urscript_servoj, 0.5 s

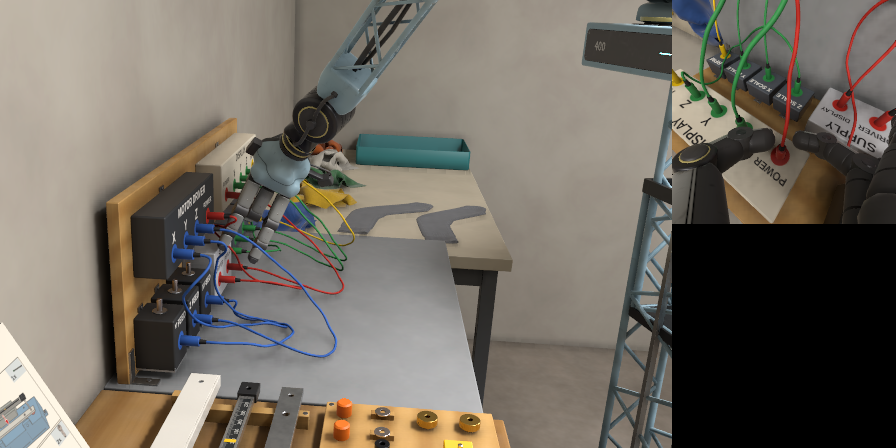R joints -35 77 -43 100 -125 4 66, 806 -140 166, 42 -58 -70, 21 81 -54, 19, tips 0 -22 158, 30 125 157, 0 20 160, -30 125 157. Torso joints 839. Base. Camera 880 1143 529, -18 -94 -30, -98 18 4
servoj([-0.6056, 1.3454, -0.7483, 1.7524, -2.1750, 0.0648, 1.1432])
rq_move(223)
set_thumb([0.000, -0.022, 0.158])
set_index([0.030, 0.125, 0.157])
set_middle([0.000, 0.020, 0.160])
set_ring([-0.030, 0.125, 0.157])
set_torso([0.839])
set_base([0.000, 0.000, 0.0000])

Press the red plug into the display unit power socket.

servoj([-0.6156, 1.3507, -0.7686, 1.7411, -2.1644, 0.0409, 1.1408])
rq_move(241)
set_thumb([0.000, -0.017, 0.158])
set_index([0.030, 0.125, 0.156])
set_middle([0.000, 0.015, 0.160])
set_ring([-0.030, 0.125, 0.158])
